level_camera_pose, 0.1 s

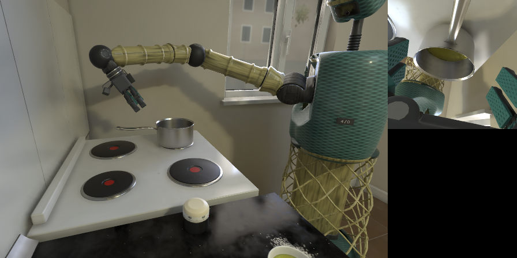R -227 173 848, 52 83 18, -31 -1 95, 112. Camera 361, 0 31 95, 100 -1 0
R443543462552583518469499595112

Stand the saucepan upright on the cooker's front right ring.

R443544462552583518469499595112
